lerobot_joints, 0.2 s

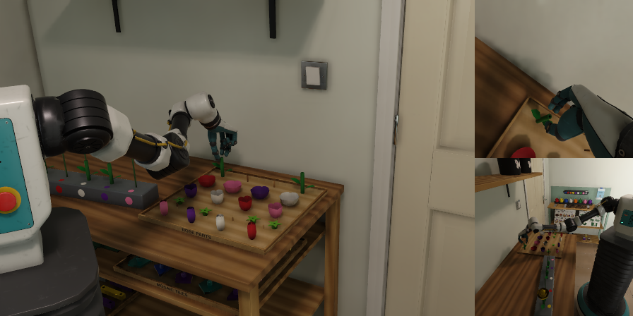R joints 44 36 51 5 -68 34, 549 -630 91, 0 0 -100, 60 -80 0, 24, tips 15 27 125, 24 66 125, 6 67 126, -9 40 66, -21 39 60. Torso joints 380. Base. Camera -948 -135 693, 87 -32 -37, -36 -93 -5
{"j1.pos": 44.3, "j2.pos": 35.6, "j3.pos": 51.2, "j4.pos": 5.1, "j5.pos": -67.8, "j6.pos": 34.0, "grip.pos": 25, "thumb_x.pos": 14.8, "thumb_y.pos": 27.4, "thumb_z.pos": 124.5, "index_x.pos": 23.8, "index_y.pos": 66.3, "index_z.pos": 125.2, "middle_x.pos": 6.5, "middle_y.pos": 66.8, "middle_z.pos": 125.8, "ring_x.pos": -9.5, "ring_y.pos": 40.0, "ring_z.pos": 66.0, "little_x.pos": -21.0, "little_y.pos": 39.4, "little_z.pos": 59.5, "t1.pos": 379.7, "forward.pos": 0.0, "left.pos": 0.0, "turn_left.pos": 0.0}

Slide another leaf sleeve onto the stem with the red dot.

{"j1.pos": 43.9, "j2.pos": 35.0, "j3.pos": 49.1, "j4.pos": 4.6, "j5.pos": -65.4, "j6.pos": 34.4, "grip.pos": 25, "thumb_x.pos": 14.7, "thumb_y.pos": 26.9, "thumb_z.pos": 124.7, "index_x.pos": 23.8, "index_y.pos": 66.4, "index_z.pos": 125.2, "middle_x.pos": 6.5, "middle_y.pos": 66.7, "middle_z.pos": 125.8, "ring_x.pos": -9.5, "ring_y.pos": 40.0, "ring_z.pos": 66.0, "little_x.pos": -20.8, "little_y.pos": 39.4, "little_z.pos": 59.6, "t1.pos": 379.8, "forward.pos": 0.0, "left.pos": 0.0, "turn_left.pos": 0.0}
